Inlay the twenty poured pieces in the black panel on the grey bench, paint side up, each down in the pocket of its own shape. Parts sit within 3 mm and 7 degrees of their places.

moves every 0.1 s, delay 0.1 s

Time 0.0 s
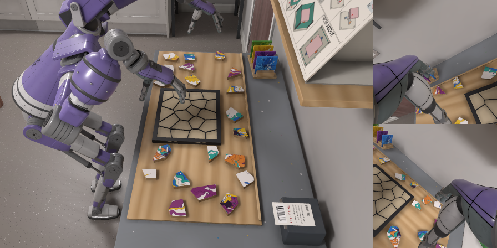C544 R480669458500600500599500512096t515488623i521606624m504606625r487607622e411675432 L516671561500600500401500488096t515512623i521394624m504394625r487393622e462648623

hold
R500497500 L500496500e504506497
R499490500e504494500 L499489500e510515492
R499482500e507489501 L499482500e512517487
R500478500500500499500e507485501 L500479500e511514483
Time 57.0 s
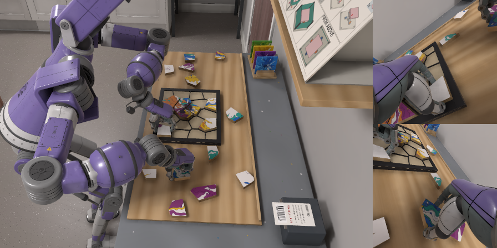C544 R495730439500600500575500566034t515512625i515579626m506544569r490540561e415675384 L478735491502600500400502497031t515485624i515422626m506455563r490457555e470686563

R511494551499484501500 L505483522500499500500t500507500i500493500m500501506r500501505
R511498553499483500500m500500497r500501497 L509485541t500505500m500500506r500501506e495487543
R511500554500482500500 L512491556500498500500m500500506r500501505e488489559
R511500553500482500500m500500497 L512496563500498500500m500500505r500501505e479492566
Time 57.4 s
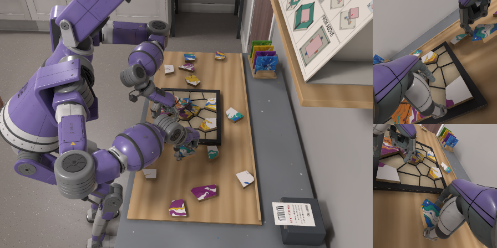C544 R499728458499600498560502580034t515512625i515579625m506544566r490541558e432672386 L480730502502600500400502496040t515491624i515416626m506456569r490458561e469682572

R511500553500483500500m500501498r500501499 L511499565500498501500m500501504r500501504e471492569
R511500553500483500500e554488529 L510500566500498501500m500501503r500501503e463493568
R511499554500483500500 L508501567500498500500r500501502e456491563
R511499554500482500500m500501499r500501499 L506500568500498500500m500500501
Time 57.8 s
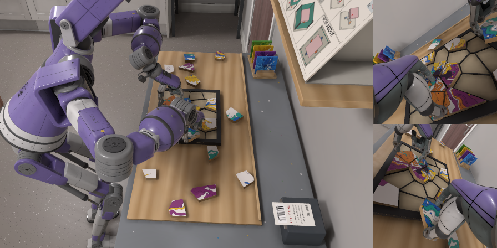C544 R503729480499600498537502593035t515512625i515579625m506545563r490542556e454668395 L484729529501600500400501493040t515491624i515416626m506457574r490460565e458679600

R510500553500483500500 L502500567500497500500
R511500552499483500500 L499500566500497501500
R511500552499483500500e537498547 L496500566e434492538
R511500553500483500500e533500550 L494500567500498500500e430491532
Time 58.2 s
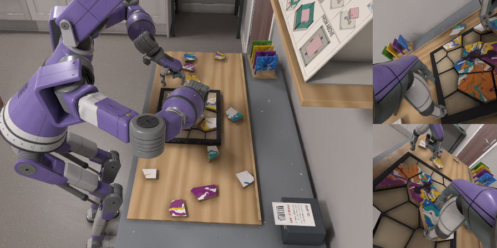C544 R508728503499600496513504599035t515512625i515579625m506545563r490543555e474666413 L485729557500600500401500490040t515491624i515416626m506457574r490460566e433677623

R511500553500483500500e529504552 L492500567500497500500e430493524
R510501550500483500500e524508552 L490501565500497500500e434495515
R509503545500485499500e519509549 L489504561501498500500e441496508
R507507537500488499500e512510541 L489509553501498500500e453498504
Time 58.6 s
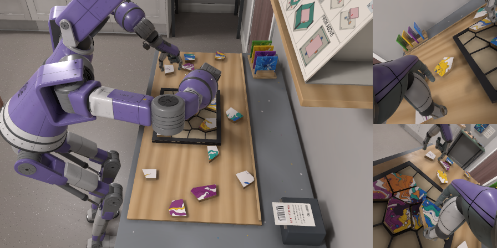C544 R512729525500600496488504599035t515512625i515579625m506545563r490543555e486667435 L481730585501600500401500486040t515491624i515416626m506457574r490460566e404673634

R504509522500493499500 L492513534e472499501
R502510508 L497515514
R501507500 L500510503
R501503499
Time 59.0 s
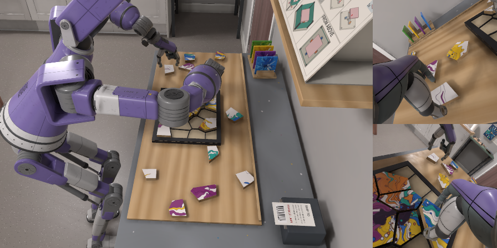C544 R513733533501600495479505598035t515512625i515579625m506545563r490543555e490670447 L478735597500600500401500485040t515491624i515416626m506457574r490460566e391673634

hold
hold
R500503499503500501500 L500505500t500494500i500505500
R501506499506499502500 L500511500t500488500i500511500
R501507499 L500512500t500493500i500508500
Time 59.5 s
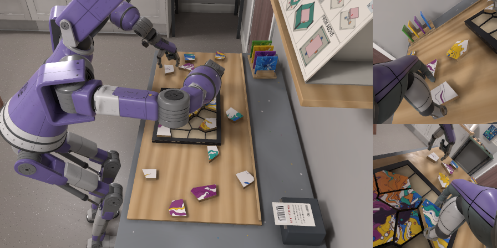C544 R514733533501600497479503598035t515512625i515579625m506545563r490543555e490672446 L478736597501600500401501485039t515490624i515416626m506457574r490460566e391673634

R500505499502500501500 L501508500t500496500m500500499r500500499
R500504500 L500505500t500501500i500502500m499500500r500499500
R500504500 Lt500498500i500503500m500500501
L500500500t500497500m500500501r500500501
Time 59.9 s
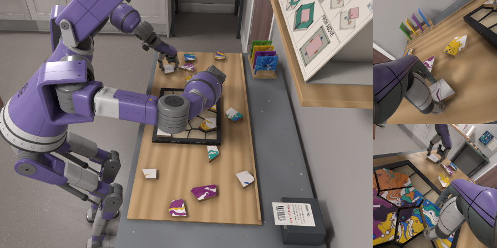C544 R514736533499600502479498598035t515512625i515579625m506545563r490543555e489675445 L478740597500600500401500485027t515483624i515425626m506457574r490460566e392674634

R500501500 Li500505499m500499500r500501500
Lt500492499i501509498m500500497r500500498
Lt501489498i502513497r500500497
Rt500510499i501491499 Li501511498m500500497r500500497
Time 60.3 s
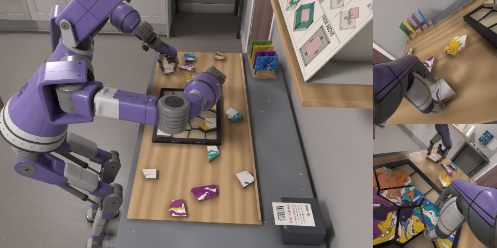C544 R514736533499600502479498598035t515512625i515579625m506545563r490543555e489675445 L478740597500600500401500485025t515481624i515428625m506456573r490460565e392674634

R500500500t500503500i500497500 Lt501488498m500500497r500500497
R500501500t500499500i500501500 Lm500500497r500500497
Rt500499500i500501500 Li501511498m500500497r500500497
R500499500t500498500i500502500 Lm500500497r500500497
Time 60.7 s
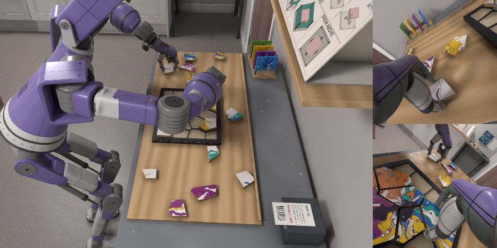C544 R514736533499600502479498598036t515511625i515580625m506545563r490543555e489676445 L478740597500600500401500485024t515481624i515428625m506457569r490460562e392674634

R500493500t500498500i500502500
R498488499t500495500i500506500m500499502r500499502 Lm500500497r500499497
R484486496501500500500t500497500i500505500m500499505r500499505
R469488493503500501500m500500506r500497506e494489477 Lm500500497
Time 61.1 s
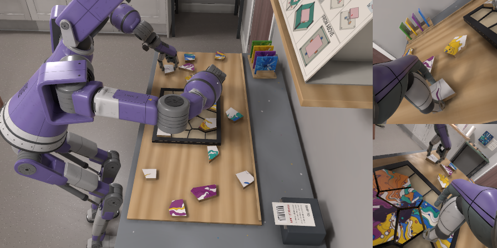C544 R514734533499600502479498598041t515508625i515583625m506545563r490543556e489674444 L478740597500600500401500485024t515481624i515428625m506456566r490459558e392674634

R455493490504500501500m500500506r500498506e491491471 Lt500489498m500499498r500499499
R448497488505500501500m500500506r500499505e488494467
R450499488505500501500m500499505r500500504e488497471
R458501490505500501500e490497478 Lm500499499r500499499
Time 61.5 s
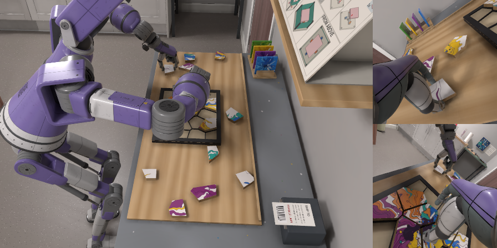C544 R497731529499600507479493598044t515506625i515586625m506544571r490540563e486671433 L478740597500600500401501485024t515481624i515428625m506456563r490458557e392674634

R471504494e493502485
R486507497m500500501r500500501e497505494
R496506500e500502500
R501505501e501500501
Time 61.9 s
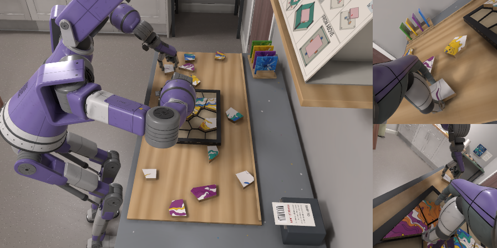C544 R484732526498599511479488597044t515506625i515586625m506544574r490540566e483671426 L478740597500600500401501485025t515481624i515428625m506455562r490457556e392674634

R503502502
R503501502
R504500502
R503499502
